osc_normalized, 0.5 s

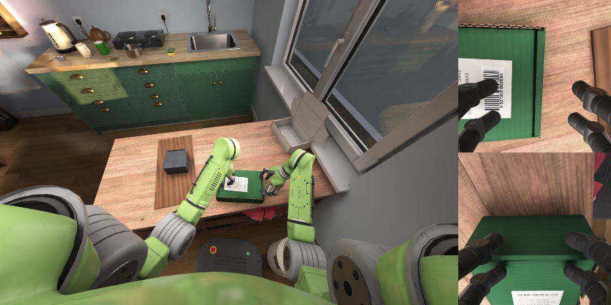R 418 -141 865, 1 35 -94, -100 -4 -2, 60, tips 19 -38 146, 18 38 147, -18 38 147, -18 -38 146. L 413 81 894, -1 14 -99, -4 99 14, 72, tips 18 44 146, 18 -44 147, -18 -44 147, -18 44 146. Base. Camera 101 7 1577, 57 5 -82, 9 -100 0

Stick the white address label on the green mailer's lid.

[0.000, 0.000, 0.000, 0.000, 0.000, 0.000, 0.05, 0.000, 0.000, 0.000, 0.000, 0.000, 0.000, 0.000, 0.000, 0.000, 0.000, 0.000, 0.000, -0.012, 0.051, -0.118, 0.000, 0.000, 0.000, -0.13, 0.000, 0.000, 0.000, 0.000, 0.000, 0.000, 0.000, 0.000, 0.000, 0.000, 0.000, 0.000, 0.000, 0.000, 0.000]
